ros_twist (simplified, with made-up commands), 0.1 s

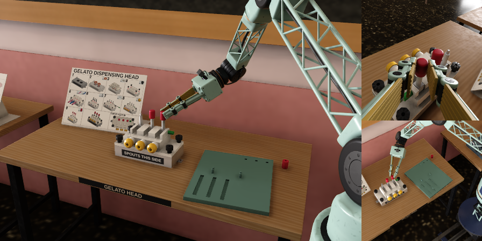R 749 -569 202, 67 55 -50, 64 -77 0, 23. Base. Camera 206 712 765, 32 -86 -40, -93 -36 2

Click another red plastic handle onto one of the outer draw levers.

twist: {linear: {x: -0.001, y: 0.000, z: -0.026}, angular: {x: 0.00, y: 0.00, z: 0.00}}
gripper: {position: 0.013}
cmd_vel: {linear: {x: 0.000, y: 0.000}, angular: {z: 0.00}}
